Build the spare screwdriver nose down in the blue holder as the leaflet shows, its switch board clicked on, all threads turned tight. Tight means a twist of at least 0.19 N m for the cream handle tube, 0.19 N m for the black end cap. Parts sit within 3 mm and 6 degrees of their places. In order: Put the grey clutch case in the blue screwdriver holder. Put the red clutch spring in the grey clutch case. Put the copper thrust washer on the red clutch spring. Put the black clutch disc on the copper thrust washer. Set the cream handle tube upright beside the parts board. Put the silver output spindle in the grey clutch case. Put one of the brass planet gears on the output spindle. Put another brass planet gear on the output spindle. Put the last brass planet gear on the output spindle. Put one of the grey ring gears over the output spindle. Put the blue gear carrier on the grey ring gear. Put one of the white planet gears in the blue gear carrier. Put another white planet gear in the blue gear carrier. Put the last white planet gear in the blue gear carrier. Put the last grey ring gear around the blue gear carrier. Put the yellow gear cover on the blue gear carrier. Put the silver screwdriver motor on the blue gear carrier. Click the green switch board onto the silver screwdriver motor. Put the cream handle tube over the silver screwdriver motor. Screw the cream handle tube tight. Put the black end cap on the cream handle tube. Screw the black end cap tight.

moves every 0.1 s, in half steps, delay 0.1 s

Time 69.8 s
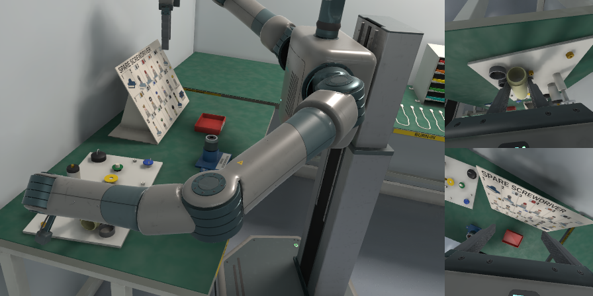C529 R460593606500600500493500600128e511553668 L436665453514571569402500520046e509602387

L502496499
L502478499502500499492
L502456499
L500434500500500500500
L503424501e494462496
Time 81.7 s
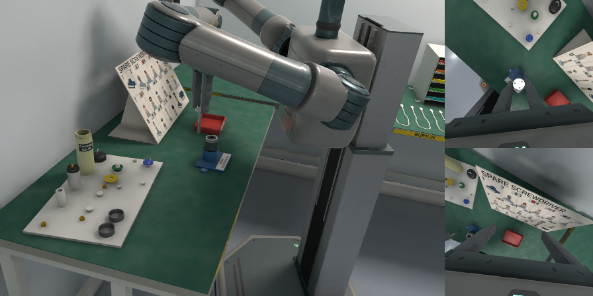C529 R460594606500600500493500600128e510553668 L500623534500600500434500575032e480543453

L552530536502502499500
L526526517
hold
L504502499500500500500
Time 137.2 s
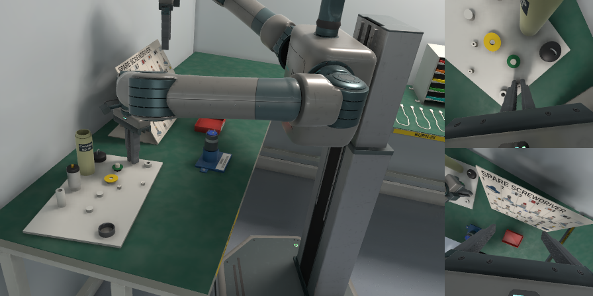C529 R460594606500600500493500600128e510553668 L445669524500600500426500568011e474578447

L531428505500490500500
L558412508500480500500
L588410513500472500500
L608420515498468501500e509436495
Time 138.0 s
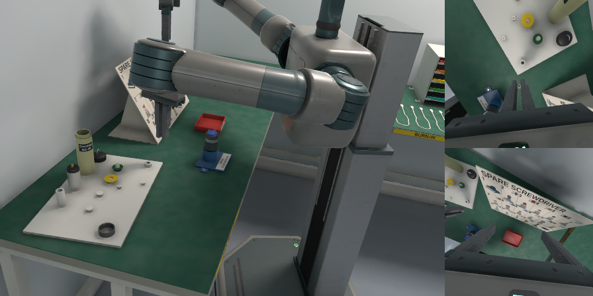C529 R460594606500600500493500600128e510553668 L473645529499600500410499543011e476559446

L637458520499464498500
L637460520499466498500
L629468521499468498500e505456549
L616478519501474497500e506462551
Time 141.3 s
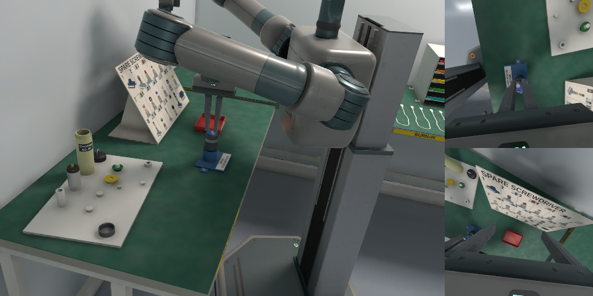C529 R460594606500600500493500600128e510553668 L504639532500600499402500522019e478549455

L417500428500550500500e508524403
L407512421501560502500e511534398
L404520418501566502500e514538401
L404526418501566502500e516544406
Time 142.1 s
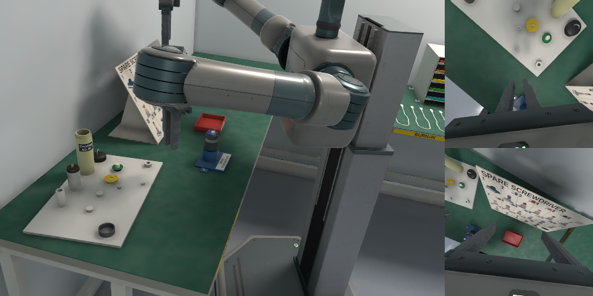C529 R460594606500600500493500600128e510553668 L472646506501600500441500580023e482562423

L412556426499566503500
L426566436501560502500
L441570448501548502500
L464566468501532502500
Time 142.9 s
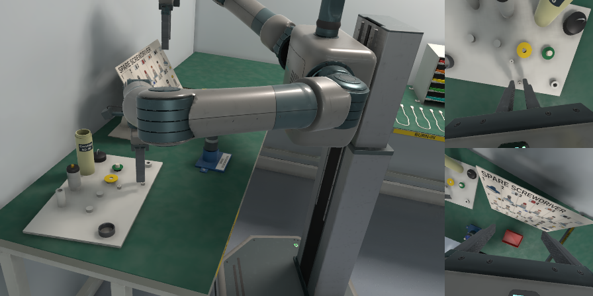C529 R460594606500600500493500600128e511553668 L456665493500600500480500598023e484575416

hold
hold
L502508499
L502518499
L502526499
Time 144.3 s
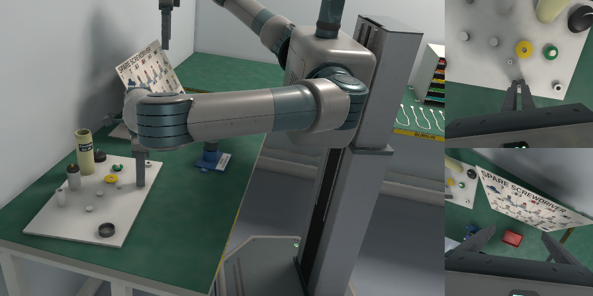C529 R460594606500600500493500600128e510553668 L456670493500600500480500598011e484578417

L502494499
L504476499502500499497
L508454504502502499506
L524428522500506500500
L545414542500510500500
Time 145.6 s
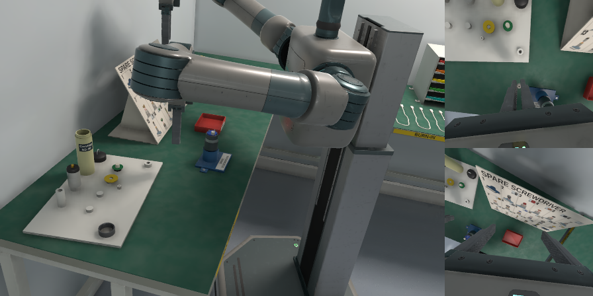C529 R460594606500600500493500600128e510553668 L484643521500600500499500600011e478558440

L595468591500516500500
L586476581500514500500
L564492561
L544508538
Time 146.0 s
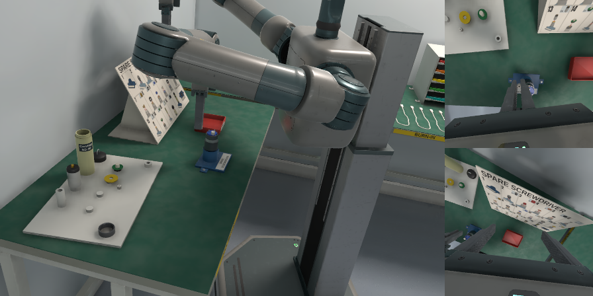C529 R460594606500600500493500600128e510553668 L499638536499600499508501600011e476554458

L523512518502502499500
hold
hold
hold
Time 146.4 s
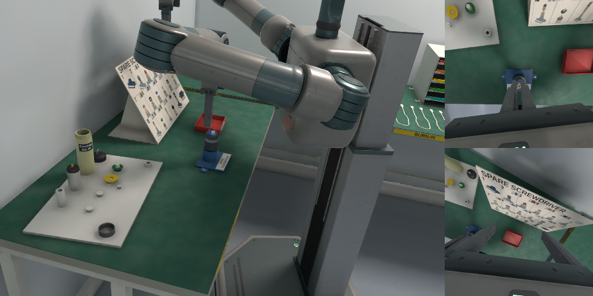C529 R460594606500600500493500600128e510553668 L502639540500600500509500600011e476555461

hold
L502502499
L502506499
L502510499
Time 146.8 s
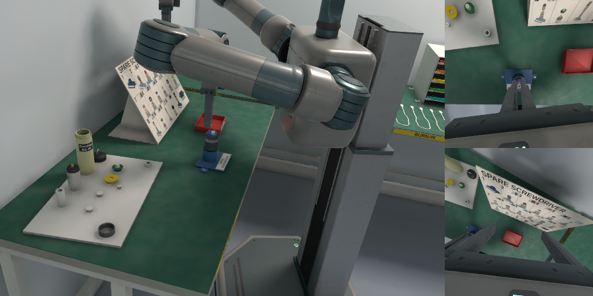C529 R460594606500600500493500600128e510553668 L503640540500600500509500600011e476556461

L502512499
L501512497
L501514497
L501514497
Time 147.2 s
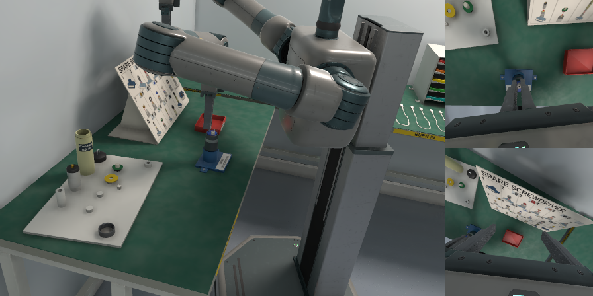C529 R460594606500600500493500600128e510553668 L502642540500600500509500600011e475557462

L502514499
L502510499
L502506499
hold
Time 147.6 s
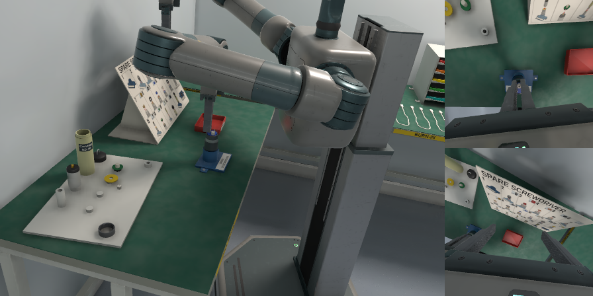C529 R460594606500600500493500600128e510553668 L502644540500600500509500600011e475559462

hold
hold
L501498497500500500510
L501498497500500500506
hold
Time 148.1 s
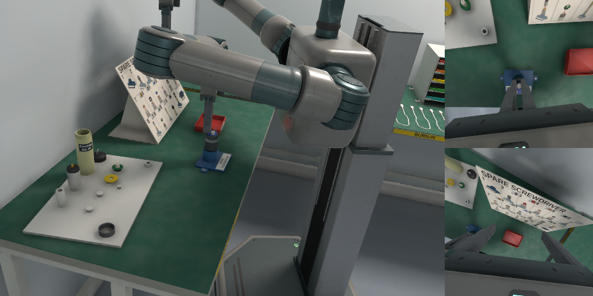C529 R460594606500600500493500600128e510553668 L502644540500600500509500600017e475559462

hold
L501492497
L498476492e504478488
L483464480e506474468
L457464457
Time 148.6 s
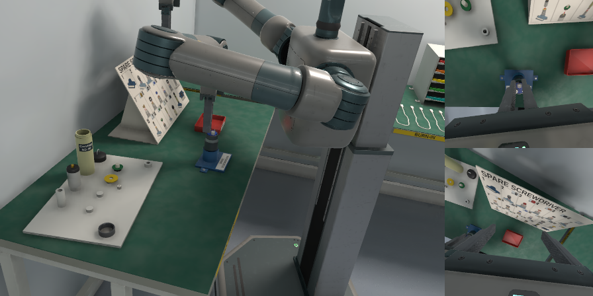C529 R460594606500600500493500600128e510553668 L502642539500600500509500600017e476556460

L432478434500500500503
L409494416500502500500
L400508407
L397516403
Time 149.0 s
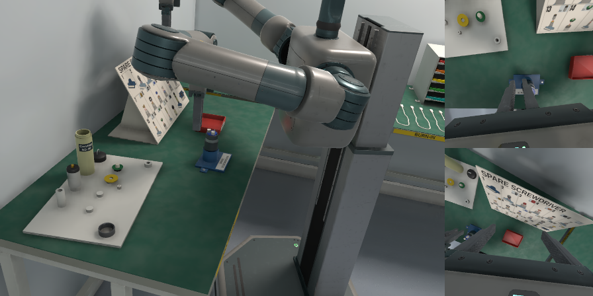C529 R460594606500600500493500600128e510553668 L490639529500600500510500600020e477557444

L398520401e521528403
L399524403e523528408
L399528403500502500503e524526419
L399532405
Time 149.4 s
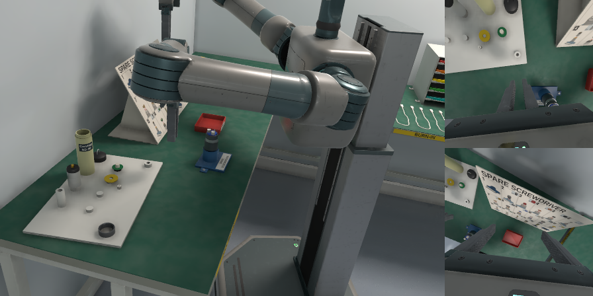C529 R460594606500600500493500600128e510553668 L472643513500600500510500599020e481562427

L399538405
L400544407
L406554411499502503500
L414566419
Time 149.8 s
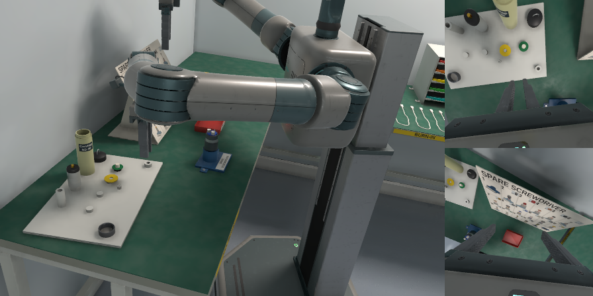C529 R460594606500600500493500600128e511553668 L455650497501600501511499599023e484569417

L433574436
L457572457
L480556479
L494532494
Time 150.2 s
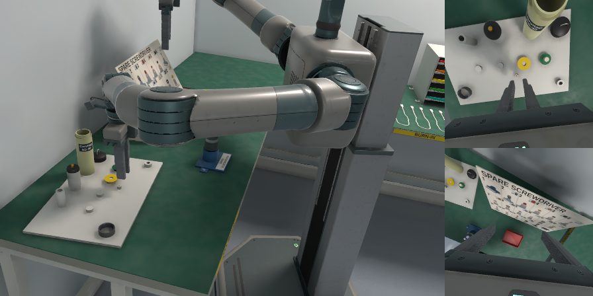C529 R460594606500600500493500600128e511553668 L444662487501600500512500599023e485577415

L499512498
hold
hold
L502508499
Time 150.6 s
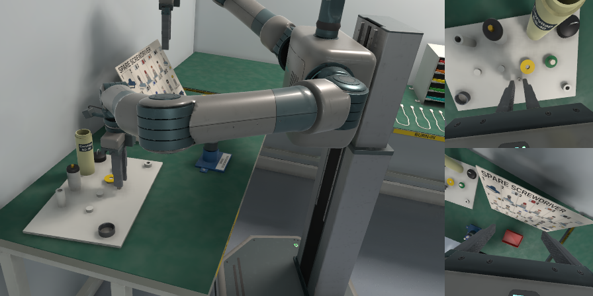C529 R460594606500600500493500600128e511553668 L443665486500600500512500599023e485578415

L503518501
L503524501
L503524501e496510508
L502516499
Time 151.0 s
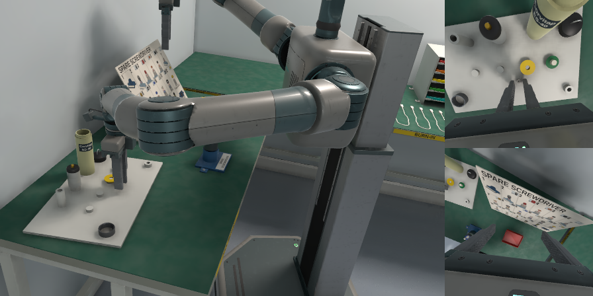C529 R460594606500600500493500600128e511553668 L443668487500600500512500599023e485580415

hold
hold
hold
L502498499500500500486
hold
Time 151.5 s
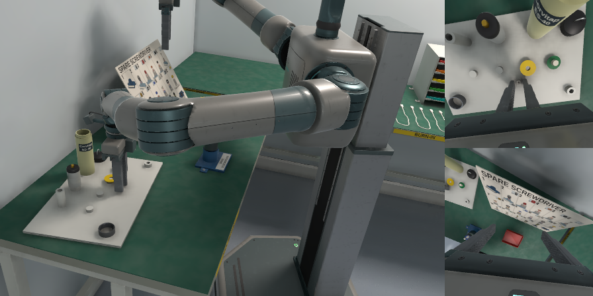C529 R460594606500600500493500600128e511553668 L443670487500600500512500599023e484579415

hold
hold
L504494499501500502497
L504478499
L509456503500498500500
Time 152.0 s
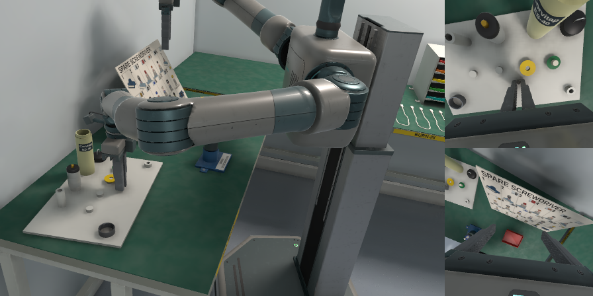C529 R460594606500600500493500600128e511553668 L443669487500600500512500599011e485579415

L527432518500492500500
L548420537500484500500
L571418557500474500500
L586426569500468500500
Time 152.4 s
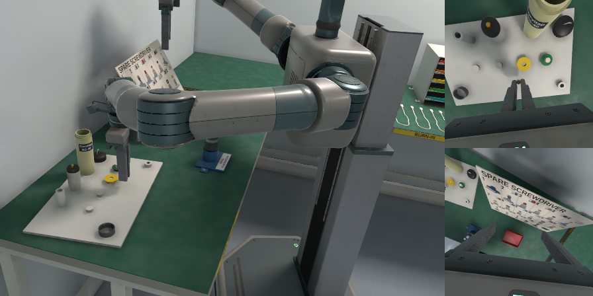C529 R460594606500600500493500600128e511553668 L448659491499600500506500600011e485572416

L597436578501466497500e487454538
L600444579501466497500
L603452582501466497500
L603454582500464500500
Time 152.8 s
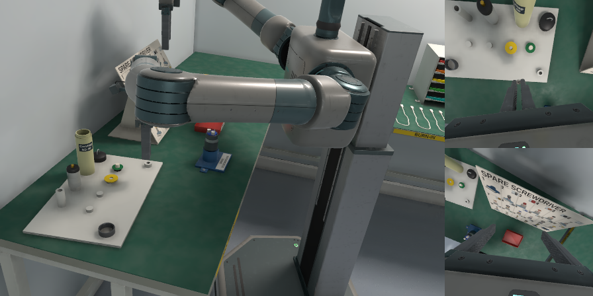C529 R460594606500600500493500600128e510553668 L464648504500600500487500599011e482564423

L605460581500464500500
L605462583501464497500
L605464583501464497500e483460588
L606466585501464497500
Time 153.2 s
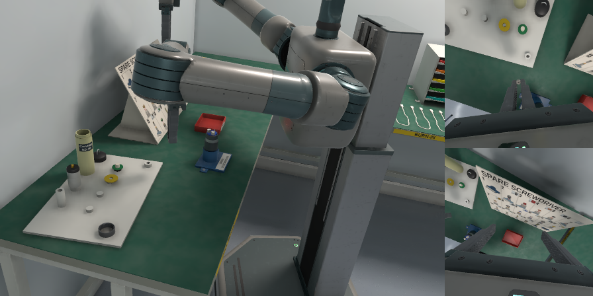C529 R460594606500600500493500600128e510553668 L481641518499600500466500594011e479558436

L608468585502464499500
L608474585502466499500
L602484580502470499500
L591496571501476497500
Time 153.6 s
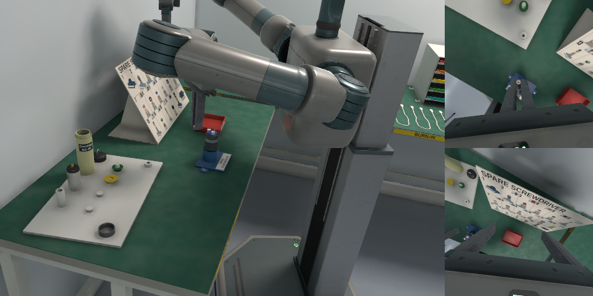C529 R460594606500600500493500600128e510553668 L499636533499600500448500585011e477551455

L567512552499484498500e496498579
L542524531e496510552
L521522512e497508524
hold
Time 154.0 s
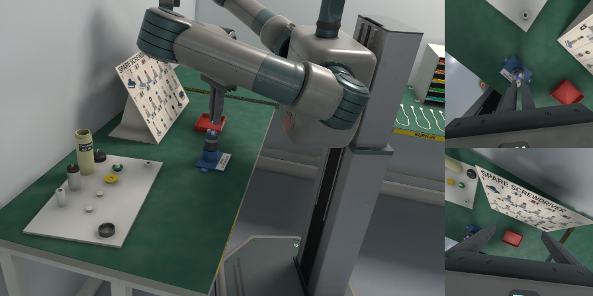C529 R460594606500600500493500600128e510553668 L509638541500600499440500580011e477551466

hold
hold
hold
L502502499
L503506501
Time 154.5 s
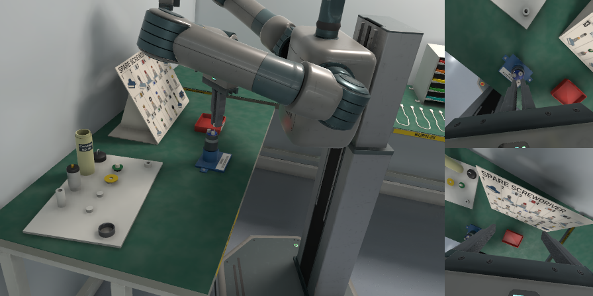C529 R460594606500600500493500600128e510553668 L510639542500600500440500580011e477551466

L503510501
L502512499
L502514499
L502514499
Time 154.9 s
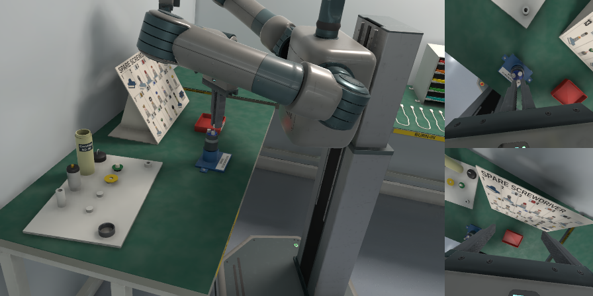C529 R460594606500600500493500600128e510553668 L510641542500600500440500580011e476552467

L502514499
L501512497
L501510497
hold
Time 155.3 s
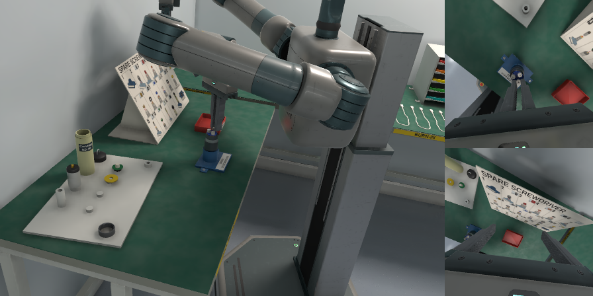C529 R460594606500600500493500600128e510553668 L510644542500600500440500580011e476554468

hold
hold
L502498499502500499506
hold
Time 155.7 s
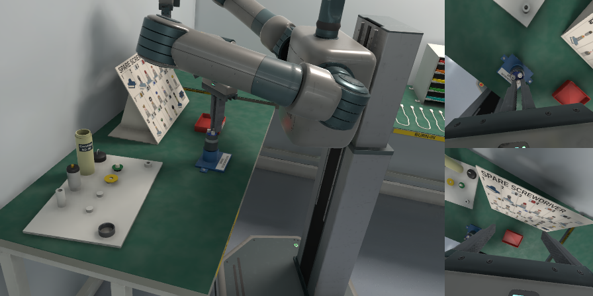C529 R460594606500600500493500600128e510553668 L510644542500600500440500580016e476554467

hold
hold
L503496497
L503480497
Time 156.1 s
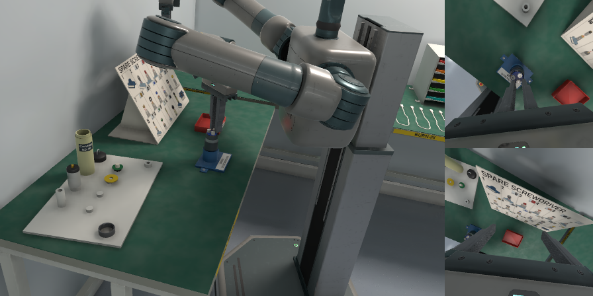C529 R460594606500600500493500600128e510553668 L510644542501600501440500580017e476554467

L499460492
L485442473
L471438449501498502511
L452454419
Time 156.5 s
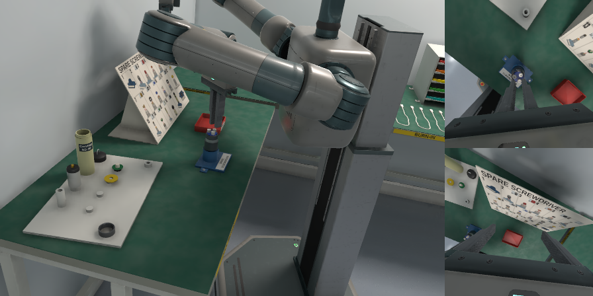C529 R460594606500600500493500600128e510553668 L507636539500600501440500580028e477550461

L439478398498498501511
L432502388e517512366
L431516386498500501511
L430522384
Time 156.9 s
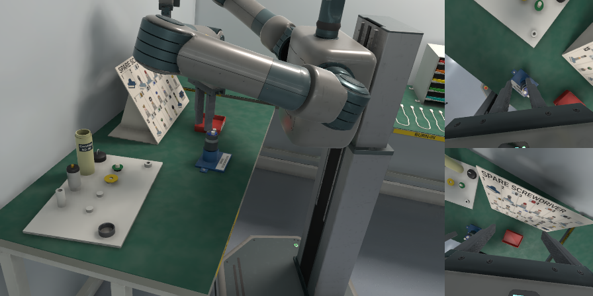C529 R460594606500600500493500600128e510553668 L496635521500600501439500580050e480551439

L431524386
L430526384500498500500
L430526384e544534389
L430526384e549530391
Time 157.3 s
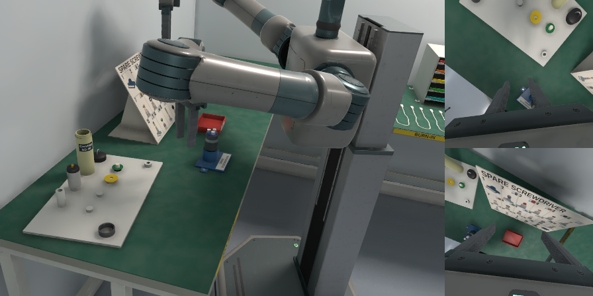C529 R460594606500600500493500600128e510553668 L484639502501600501439500579050e486557418

L430526384
L430526384499498503500
L430528384
L428528385
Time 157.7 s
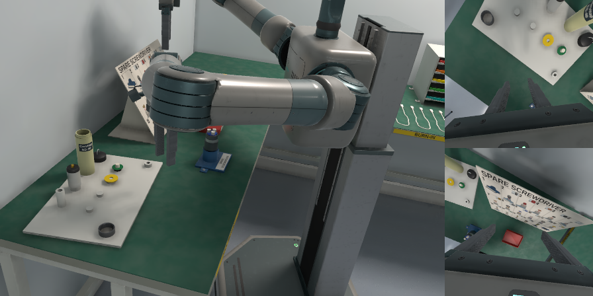C529 R460594606500600500493500600128e511553668 L472644483500600501439499579050e495562401

L431530386498498501500e545524439
L431530386
L432532388
L431534386
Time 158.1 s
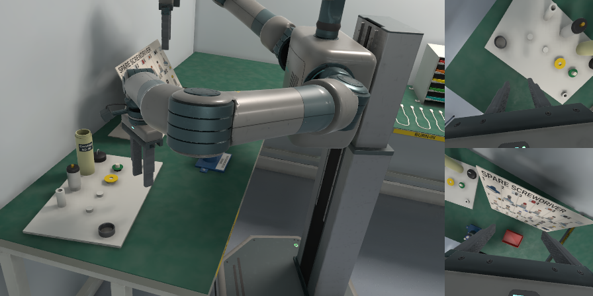C529 R460594606500600500493500600128e510553668 L460649463501600501438500578050e503567391

L432538388
L433544393499498503500
L441550404
L457550428e506526492
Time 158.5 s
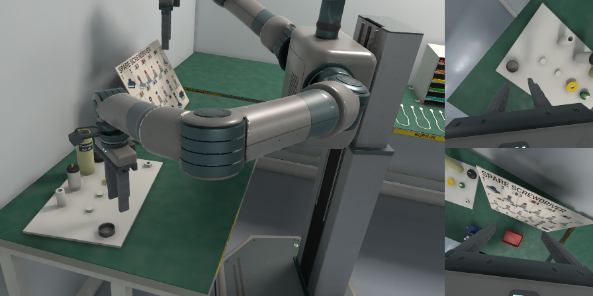C529 R460593606500600500493500600128e510553668 L448657445500600501437500578050e507572386

L473546456
L489530480
L496516493
hold
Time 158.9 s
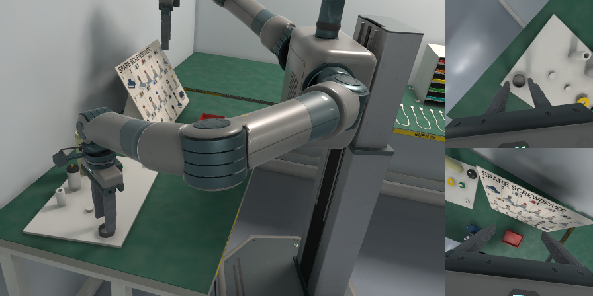C529 R460594606500600500493500600128e510553668 L444663440500600500437500578050e508575385

L502500499
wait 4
L503496501
hold
hold
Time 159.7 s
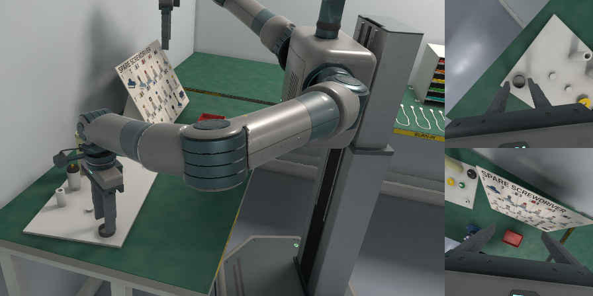C529 R460594606500600500493500600128e510553668 L444663440500600500437500578050e508575385

L501498502
hold
hold
hold
L504512501
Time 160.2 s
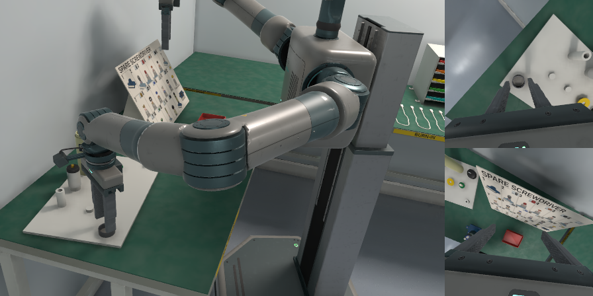C529 R460594606500600500493500600128e510553668 L444663440500600500437500578050e507575385

L506524500
L506532500
L504528499
L502518499
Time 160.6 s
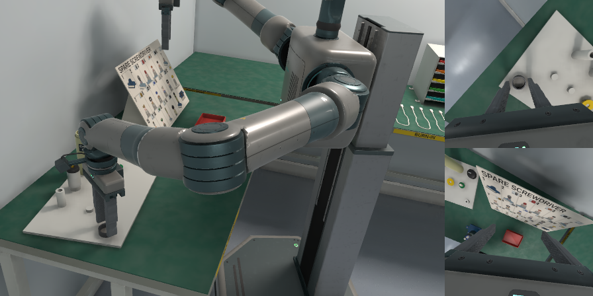C529 R460594606500600500493500600128e510553668 L445668440500600500437500578050e507577386

hold
hold
hold
L502498499500500500486
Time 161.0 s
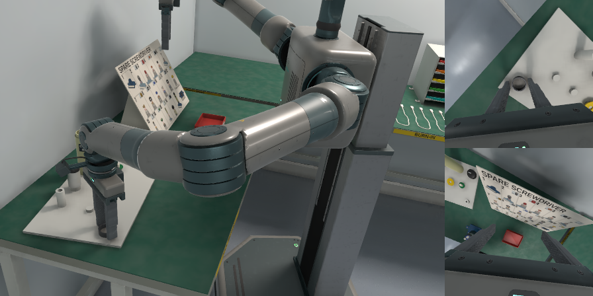C529 R460594606500600500493500600128e510553668 L445669440500600500437500578050e507578386

hold
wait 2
L503494501500500500496
L503478503
L508456510
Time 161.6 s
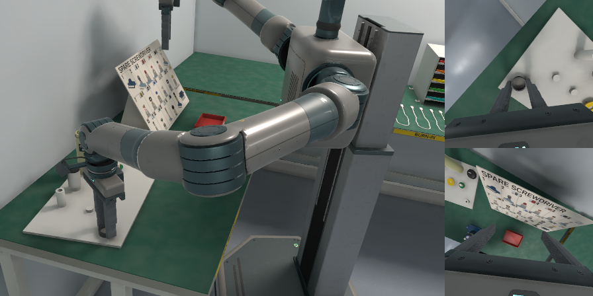C529 R460594606500600500493500600128e510553668 L445669440500600500437500578040e507578386

L522434535
L541422562
L556424587e483454520
L567434602
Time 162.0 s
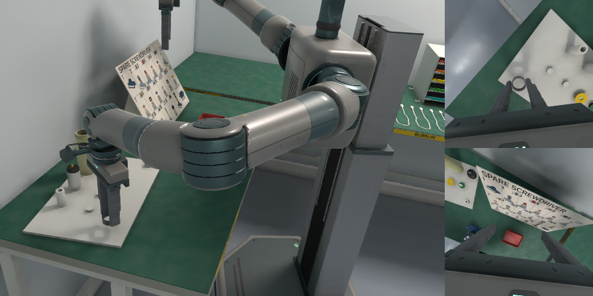C529 R460593606500600500493500600128e510553668 L449658446499600500437500578040e507572386

L572446611
L573454615
L573458615501498497500
L574460617e453468562
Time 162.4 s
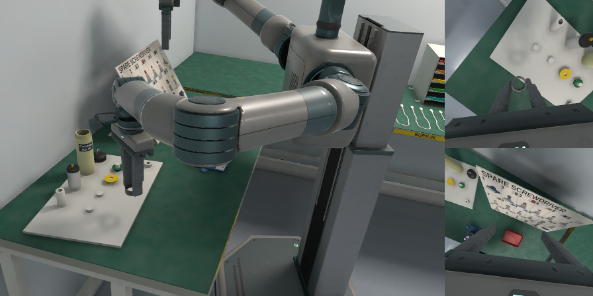C529 R460594606500600500493500600128e510553668 L460649465499600500437500578040e501566393

L576464616
L577468618
L577470618
L577470618
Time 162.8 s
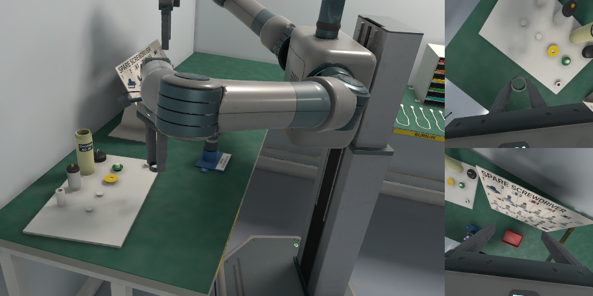C529 R460594606500600500493500600128e510553668 L473643485500600500436500577040e492560406

L577472618e448468603
L577472618
L577474618502498499500
L577478618
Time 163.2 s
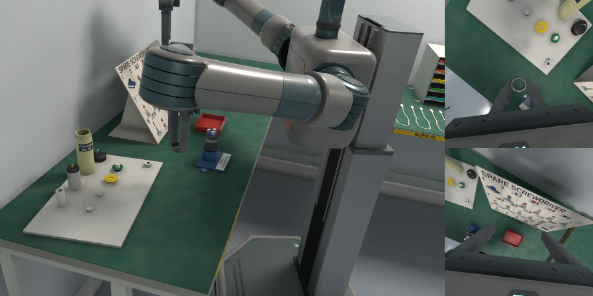C529 R460594606500600500493500600128e510553668 L485639505500600500436500577040e484555425

L577480618
L577484618e472476638
L573490615
L568500604
